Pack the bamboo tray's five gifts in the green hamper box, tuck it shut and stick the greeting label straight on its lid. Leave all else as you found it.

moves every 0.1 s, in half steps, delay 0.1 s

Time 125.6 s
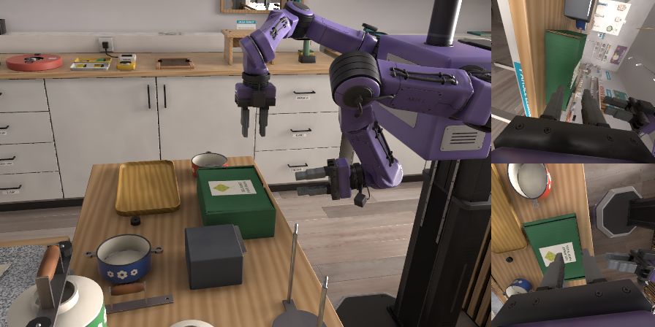C525 R509601510500600500598500519035e539537587 L537627492402518502481402496035e555550455

hold
hold
hold
hold
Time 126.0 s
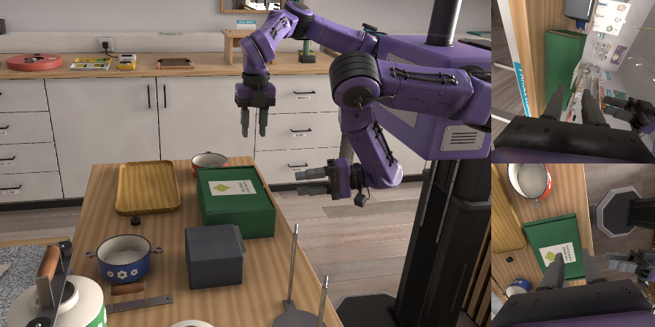C525 R509601509500600500598500519035e539537587 L537627492402518502481402496035e555550455

done
